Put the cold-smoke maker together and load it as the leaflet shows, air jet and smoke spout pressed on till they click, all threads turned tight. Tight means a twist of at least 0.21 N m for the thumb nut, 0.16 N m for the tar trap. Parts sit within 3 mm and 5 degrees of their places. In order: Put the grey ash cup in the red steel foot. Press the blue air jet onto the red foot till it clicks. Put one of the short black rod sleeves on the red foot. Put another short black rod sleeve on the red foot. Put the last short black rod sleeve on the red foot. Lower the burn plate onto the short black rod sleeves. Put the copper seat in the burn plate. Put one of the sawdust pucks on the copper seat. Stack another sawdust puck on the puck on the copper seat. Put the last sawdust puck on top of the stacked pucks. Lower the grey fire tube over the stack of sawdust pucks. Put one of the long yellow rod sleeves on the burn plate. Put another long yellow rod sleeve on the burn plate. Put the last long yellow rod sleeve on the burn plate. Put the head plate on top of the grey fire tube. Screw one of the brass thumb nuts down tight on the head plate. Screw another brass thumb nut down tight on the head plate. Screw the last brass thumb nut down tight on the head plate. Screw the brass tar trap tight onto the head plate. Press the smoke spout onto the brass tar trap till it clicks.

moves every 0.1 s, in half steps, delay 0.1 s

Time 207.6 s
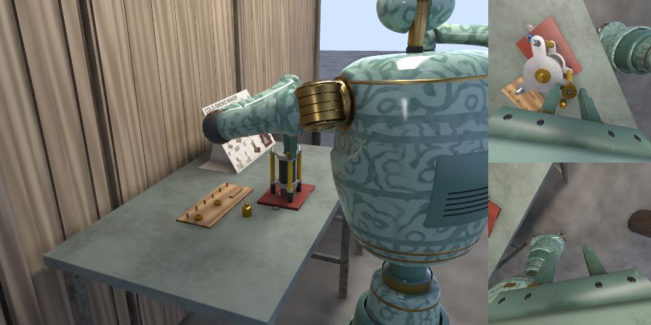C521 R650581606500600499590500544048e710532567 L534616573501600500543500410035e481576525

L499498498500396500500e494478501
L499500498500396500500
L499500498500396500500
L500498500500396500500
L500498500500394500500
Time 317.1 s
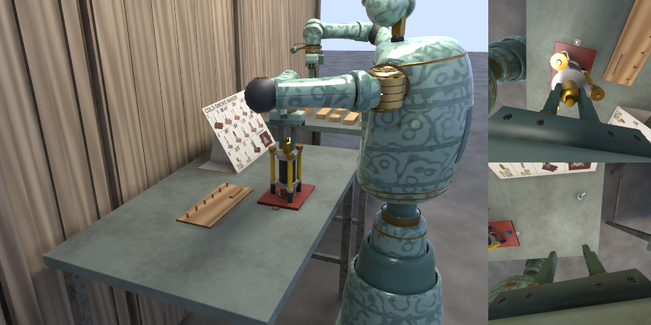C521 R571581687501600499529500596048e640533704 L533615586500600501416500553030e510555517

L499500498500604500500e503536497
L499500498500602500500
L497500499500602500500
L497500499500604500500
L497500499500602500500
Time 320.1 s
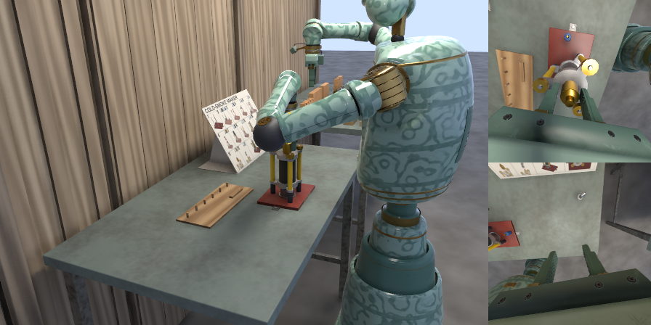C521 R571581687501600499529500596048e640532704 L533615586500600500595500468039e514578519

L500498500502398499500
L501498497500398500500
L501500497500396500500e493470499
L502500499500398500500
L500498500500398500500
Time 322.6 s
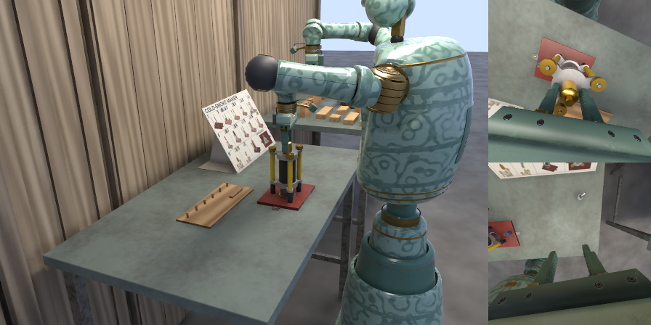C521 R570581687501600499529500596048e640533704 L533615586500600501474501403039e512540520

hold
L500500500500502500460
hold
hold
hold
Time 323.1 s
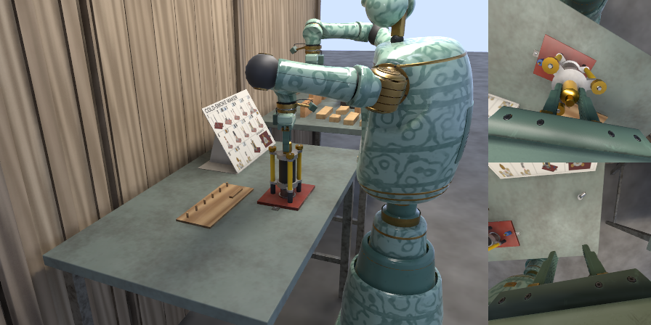C521 R571581687501600499529500596048e640533704 L533615586500600501478501402030e512540520

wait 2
L501500497500544500500
L501500497500588500500
L501500497500602500500
L501500497500604500500
L501500497500604500500
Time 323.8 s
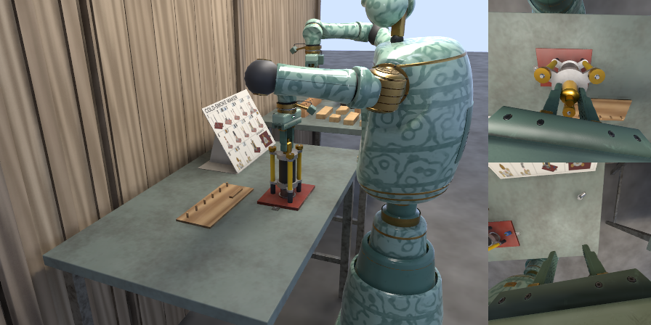C521 R571581687501600499529500596048e640533704 L533615587500600501425500434030e511545519

L501500497500604500500
L501500497500602500500
L501500497500604500500e499536494
L499500498500602500500
L499500498500604500500
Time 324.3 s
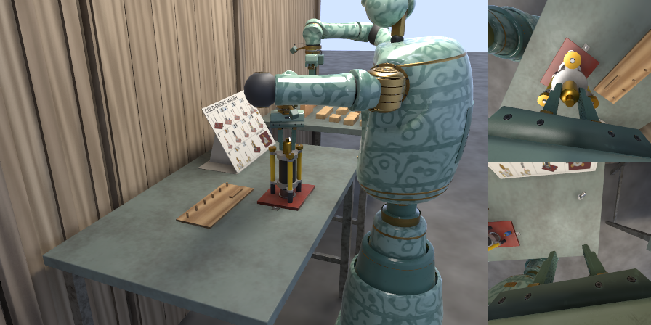C521 R571581687501600499529500596048e640533704 L533615587500600501401500516030e510552518

L498500496500604500500
L499500498500602500500
L499500498500602500500
L499500498500604500500
L499498498500604500500e503536497
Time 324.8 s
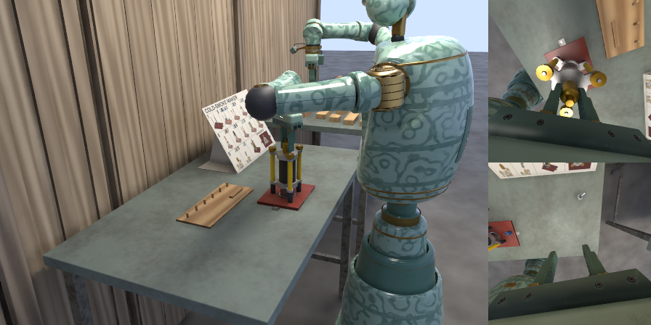C521 R571581687501600499529500596048e640532704 L533615586500600501469499595030e511561517

L497498499500602500500
L497498499500602500500
L497498499500602500500
L498498501500602500500
L498498501500602500500
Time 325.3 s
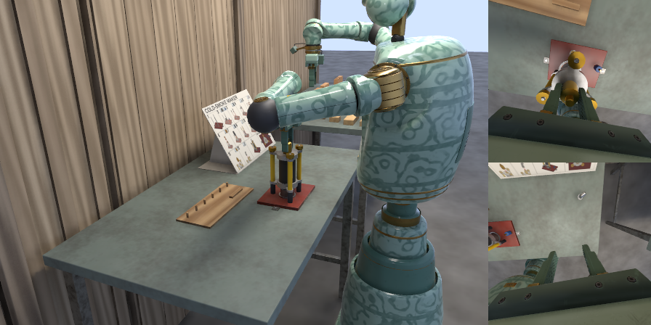C521 R571581687501600499529500596048e640532704 L533615586500600500554500584030e512568517

L498498501500604500500e508534503
L498498501500604500500
L498498501502602499500
L498498501502602499500
L501498502502604499500e511536506
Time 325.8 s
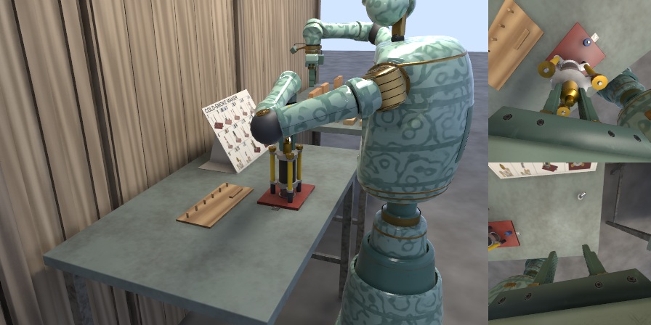C521 R571581687501600499529500596048e640532704 L533615586500600500600500501030e514576518

L501498502502604499500
L501498502502602499500
L501498502500596500500e515532509
L501498502500560500500
hold
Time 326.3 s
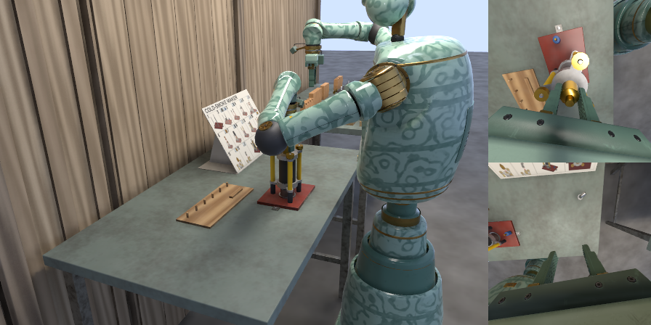C521 R570581687501600499529500596048e640532704 L533615586500600500557500418030e517585520

hold
hold
L501498502502500499510
L501498502502500499509
hold
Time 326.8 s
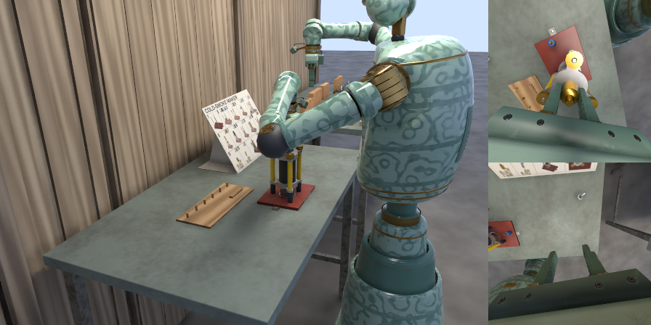C521 R571581686501600499529500596048e640532704 L533615586500600501550501413040e518586520

hold
L501500497500476500500
L501500497500434500500
L502498499500406500500
L502498499500398500500e487468495
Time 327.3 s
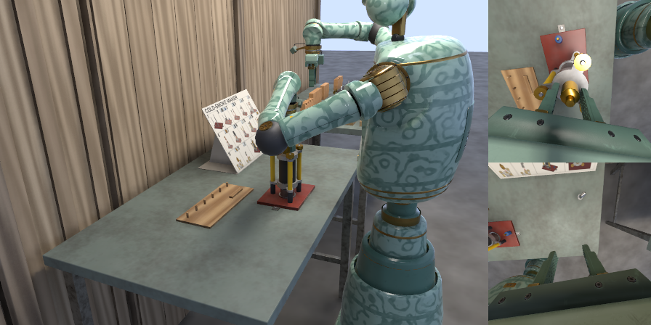C521 R571581687501600499529500596048e640532704 L533615586500600501581501442039e516582519

L500498500500398500500
L500500500500396500500
L502500499500396500500
L501498497500398500500e493474494
L499498498502398499500
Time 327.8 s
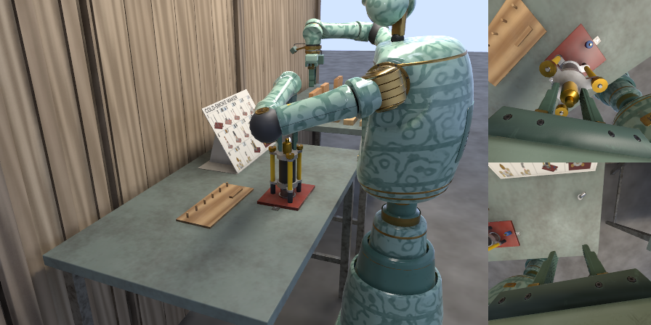C521 R571581687501600499529500596048e640532704 L533615586500600500596500527039e513574518

L500498500502398499500
L502498499500398500500
L502500499500398500500
L500500500500398500500
L500498500499398498500e496476500
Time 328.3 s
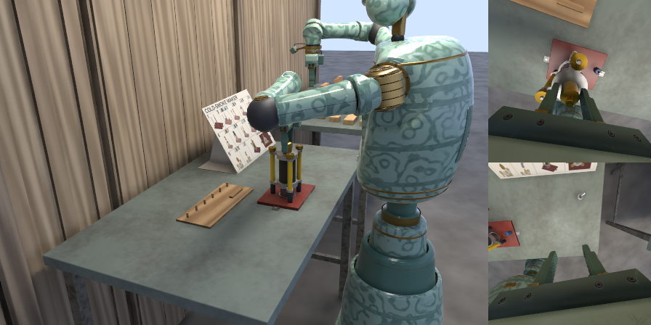C521 R571581687501600499529500596048e640532704 L533615586500600501521499598039e511564517

L500498500499398498500
L501498497500398500500
L501498497500398500500
L502500499500398500500
L500500500500398500500
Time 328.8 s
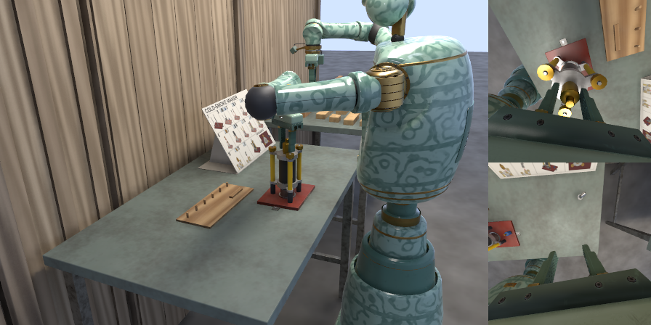C521 R571581687501600499529500596048e640532704 L533615586500600501430499571039e510556517

L500498500500398500500
L500498500499396498500e501476506
L502498499499398498500
L502498499500398500500
L502500499500398500500
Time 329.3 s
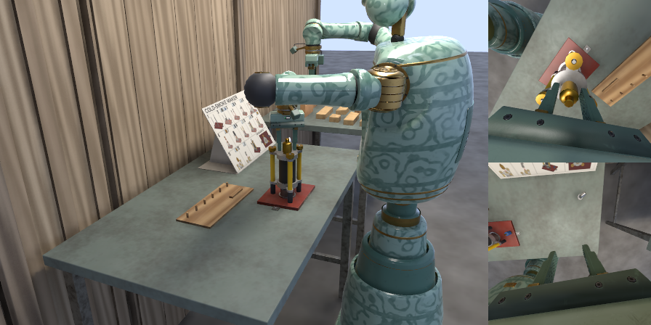C521 R570581687501600499529500596048e640533704 L533615586500600501402500481039e510549518

L500500500500398500500
L499498498498396501500
L501498497500398500500e503476503
L502500499500398500500
L500500500500420500500
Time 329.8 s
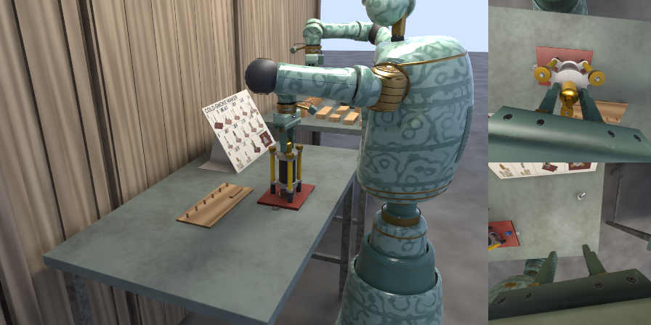C521 R571581687501600499529500596048e640532704 L533615586500600501453500412039e511542519

L500498500500462500500
hold
hold
L502500499500500500461
hold
hold
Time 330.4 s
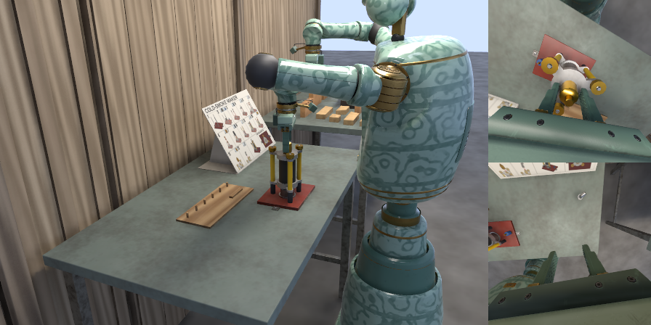C521 R571581687501600499529500596048e640532704 L533615586500600500478500402039e512539520

hold
hold
hold
L499500498500546500500
L499500498500590500500
L499500498500600500500
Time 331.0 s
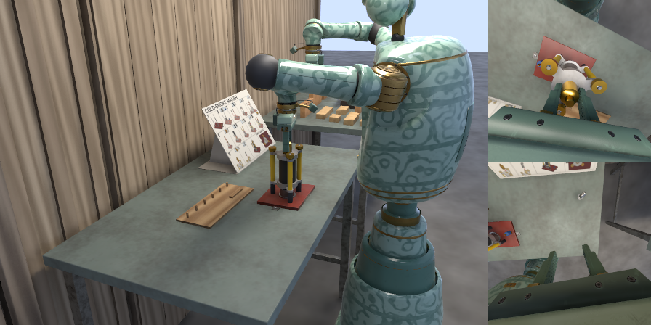C521 R571581687501600499529500596048e640532704 L533615586500600500456500410030e511542519

L499500498500602500500
L499500498500602500500
L499500498500604500500e497536493
L499500498500602500500
L499500498500604500500
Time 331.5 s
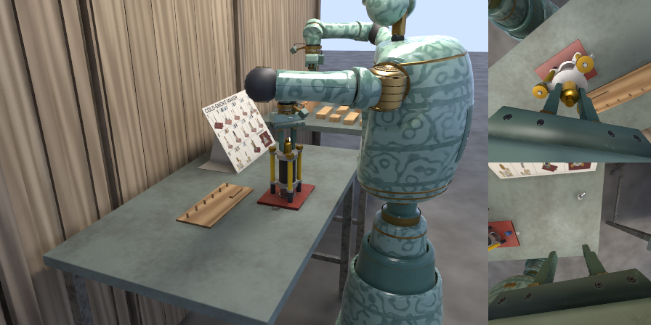C521 R571581687501600499529500596048e640532704 L533615586499600501403500477030e510549518

L499500498500604500500
L499500498500604500500
L499500498500602500500
L499500498500604500500
L499500498500602500500e503534497
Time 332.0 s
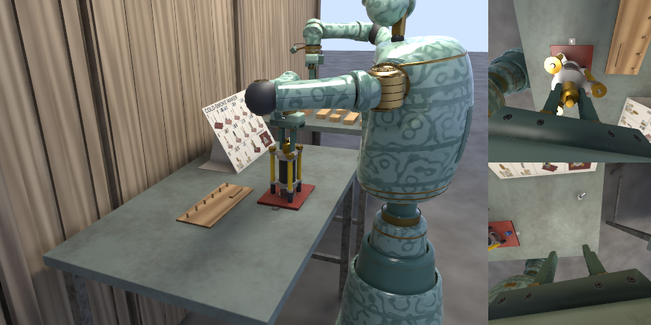C521 R571581687501600499529500596048e640532704 L533615586500600501435499576030e510558517

L499498498500600500500
L499498498500604500500
L499498498500604500500
L500498500500602500500
L500498500500602500500e505534502
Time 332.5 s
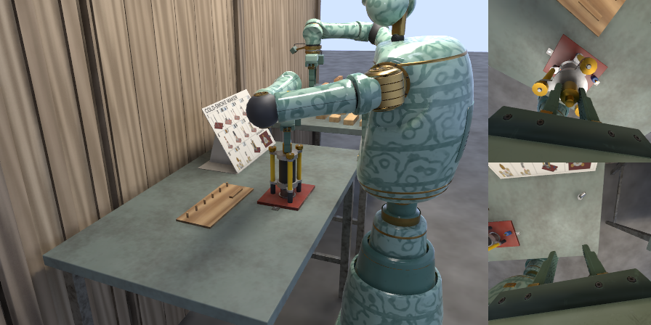C521 R571581687501600499529500596048e640532704 L533616586500600501528499596030e511566517

L500498500500602500500
L500498500500604500500
L500498500500604500500
L500498500500604500500
L500498500500604500500e511536504
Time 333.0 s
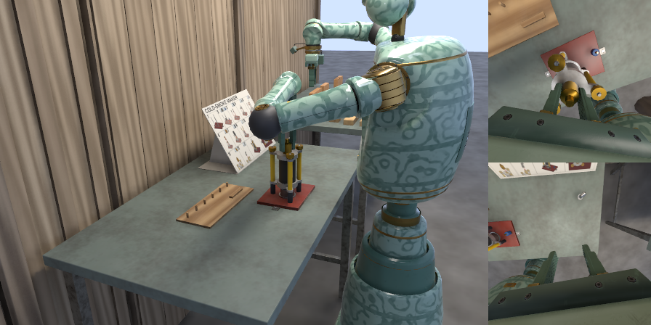C521 R571581687501600499529500596048e640532704 L533616586500600500592500539030e513573517

L500498500500602500500
L500498500500602500500
L500498500500606500500
L500498500500606500500e512536508
L500500500500600500500
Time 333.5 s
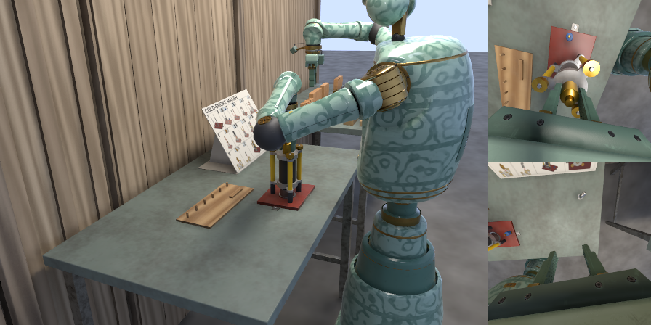C521 R571581687501600499529500596048e640532704 L533616586500600500584500446032e515581519

L500500500500562500500
L500500500500522500500
hold
hold
L501500502500502500510
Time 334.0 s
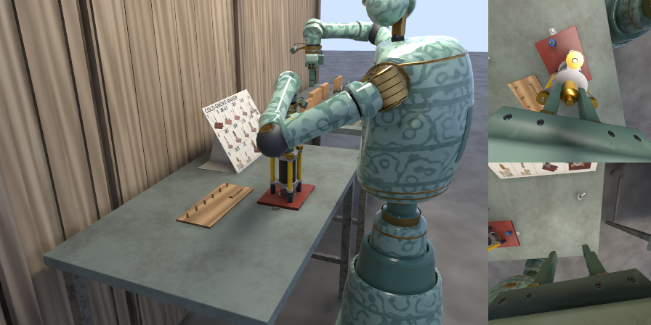C521 R571581687501600499529500596048e640532704 L533615586500600500551500414030e517586520

L501500502500502500509
hold
L502500499
hold
hold
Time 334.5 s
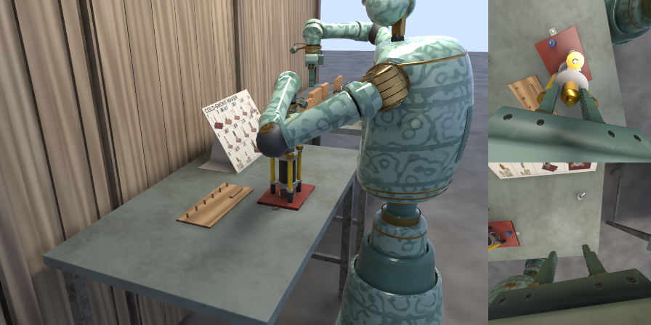C521 R571581687501600499529500596048e640532704 L533616586500600500550500413039e517586520

hold
R498508505500490500497 L501484497
R492520512500478500500 L501466497
R485536524500464500500 L498442495498498501500
R480550533500450500497 L493426488498494501500
R478556538500440500500 L478434464500480500500
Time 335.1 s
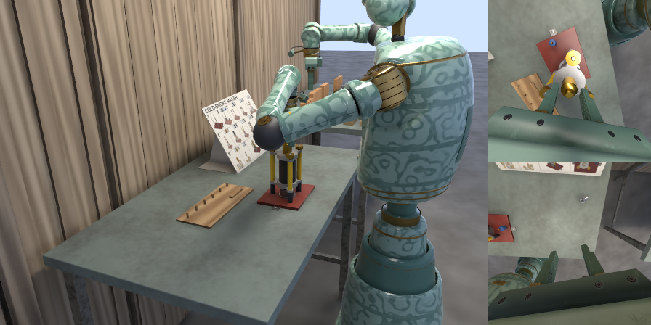C521 R568587691501600499508501600042e638535704 L532606585499600500551500414039e513574520

R476558539501438502497 L464452437502466499500
R475560537501438502500 L455464424500458500500
R476564539501436502497 L451466419500456500500
R475568542501436502500 L451468419499456498500
R475568542500438500500 L451468419499454498500e525474413
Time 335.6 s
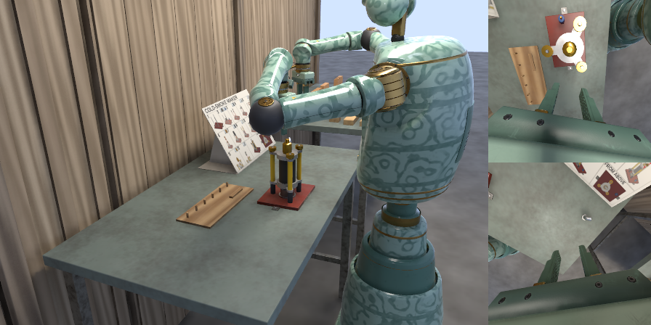C521 R561605701501600499450501586036e631540705 L521594567499600501577501437039e515562496

R476568539501438502500 L450470417498454501500
R476574539501436502500 L449474413498454501500
R476576539501438502500 L450476417500454500500
R474578540501438502500 L448478416500452500500
R476574539501438502500 L447480414498452501500
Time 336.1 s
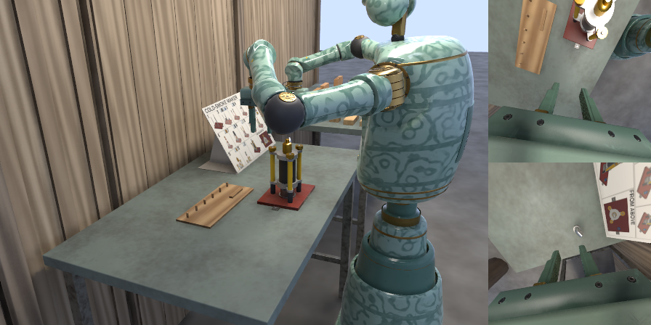C521 R554623711501600499413501548036e622547704 L509587546500600501596500472039e522557479

R477570537500442500500 L449480415498454501500
R484554527500456500500 L450482417500454500500
R489532516501474502500 L453484423500458500500
R494512507501488502500 L465488441498468501500
R498502501 L479494463498480501500
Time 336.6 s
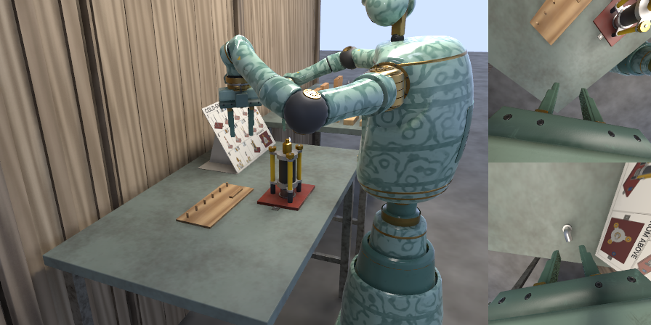C521 R549640720501600498400501504036e612557701 L494581521500600502598499519039e533553465

L490496483
L498498495498498501500
hold
hold
R501508487500502500500
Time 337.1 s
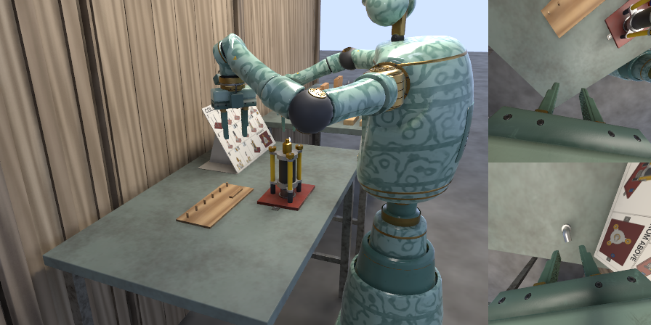C521 R549640720501600499400501503036e612557701 L492581518500600501597500526039e534553464

R501522473500506500500
R503534468501506502500
R502542471501504502500
R501544482
R501544493
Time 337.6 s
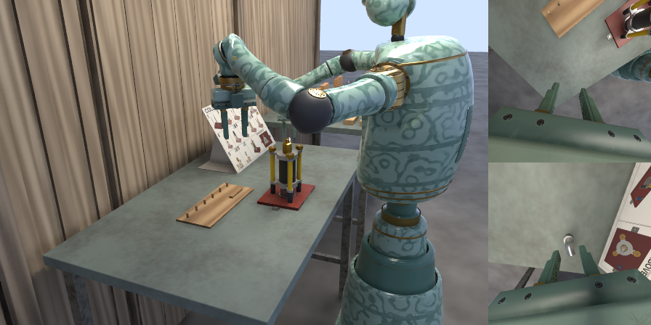C521 R549647714500600499400500507036e612560701 L492581518500600501597500525039e533553464

R502538499500502500500
R501530497
R502518499
R500504500
hold
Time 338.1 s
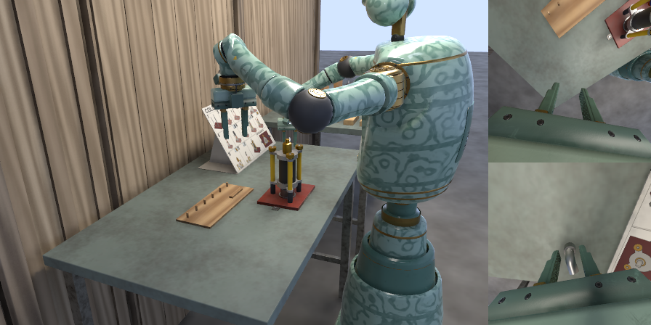C521 R549657712500600499400500508036e610565699 L492581518500600501597500525039e533553464

R500498500500500500464
hold
hold
hold
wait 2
R500482500
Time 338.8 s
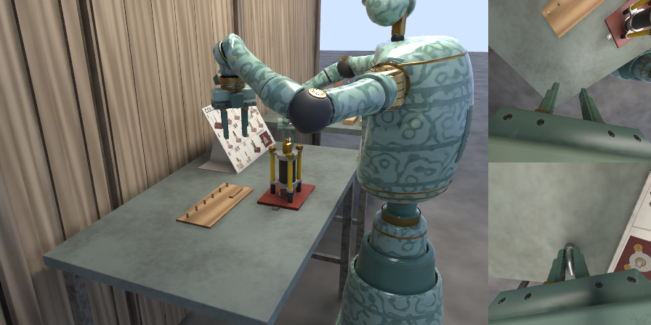C521 R549657713500600499400501508015e610565699 L492581518500600501597500525039e533553464

R499466494
R499452474500502500500e509462509
R496446451500504500500
R493446429500506500500
R490450413499508498500
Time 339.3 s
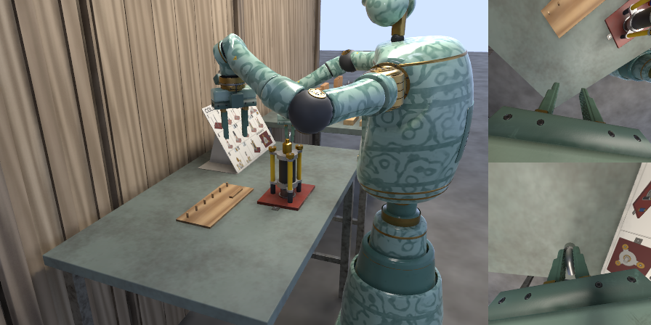C521 R548647707500600499400500510015e612558701 L492581518500600500597500525039e533553465

R489450406499508498500
R489450406498508501500
R489450406498508501500
R489452406500508500500
R488452405499508498500
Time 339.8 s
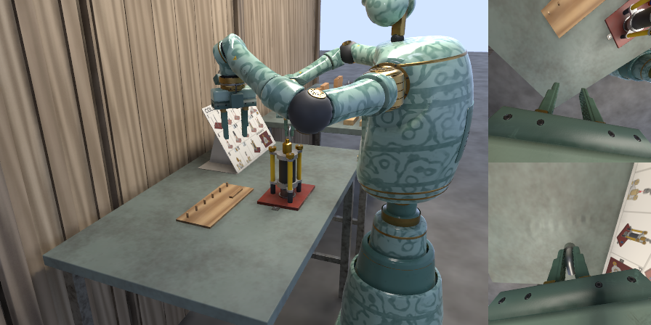C521 R546633682500600500401500517015e610549700 L492581518500600500597500525039e533553465

R488452405499508498500
R489454406500508500500
R490454404498508501500
R490454404498508501500
R490456404500508500500
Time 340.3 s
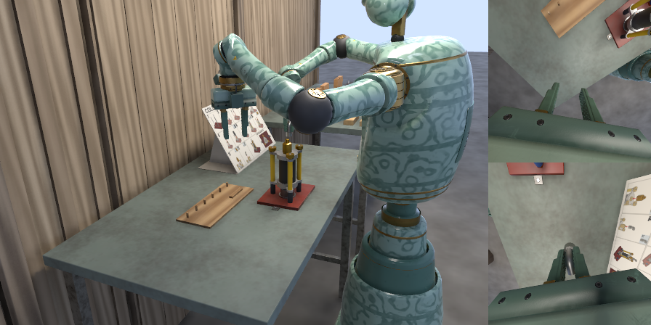C521 R543620656500600500403500525015e600543694 L492581518500600500597500525039e533553465

R490458404500508500500
R490458404498508501500
R490460404497508499500
R490460404497508499500
R488460405500508500500
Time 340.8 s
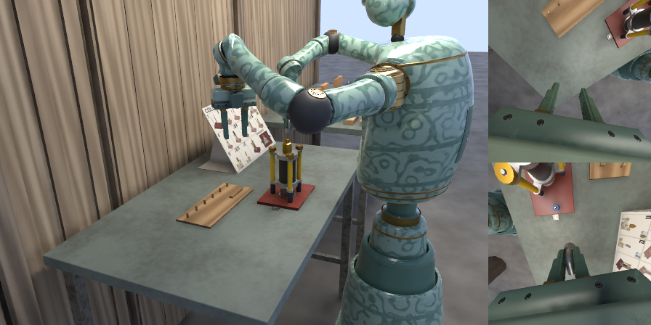C521 R540608627501600500406501533015e584536679 L492581518500600500597500525039e533553465

R489460402500510500500
R490460399498508501500
R490462404498508501500
R490466408500508500500
R492478418500506500500
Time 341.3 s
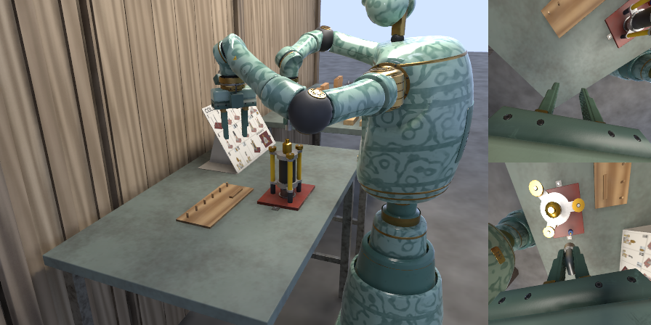C521 R538598602501600500408501540015e575532663 L492581518500600500597500525039e533553465

R495500445498504501500
R498516475499502503500
R499514494
R502504499
hold
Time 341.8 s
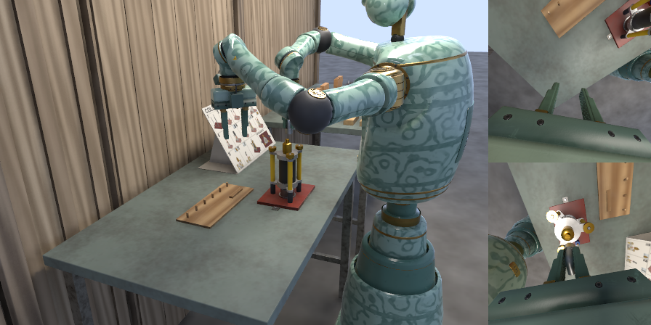C521 R537598590501600500410501543015e570532652 L492581518500600500597500525039e533553465

hold
R497500493
R493502484
R493502479
R494504481
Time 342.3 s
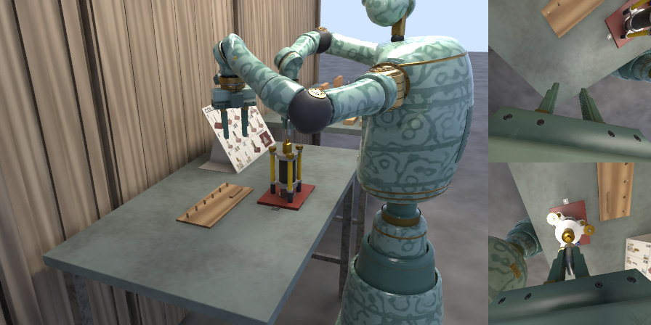C521 R536598587501600500410501543015e569533649 L492581518500600501597500525039e533553465

R495506489
R499510498
R503512501
R502512499
R500508500
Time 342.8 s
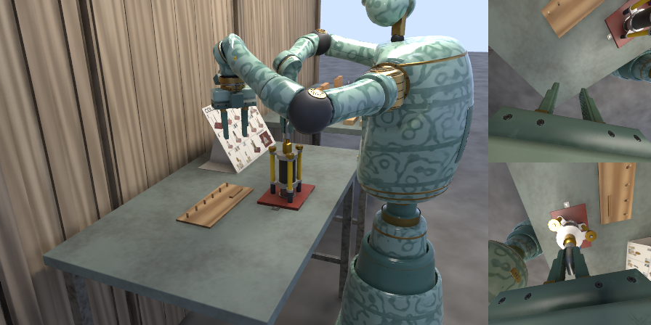C521 R535600585501600500410501543015e568534648 L492581518500600501597500525039e533553465

R500506500
hold
hold
hold
R501506502
R501512502
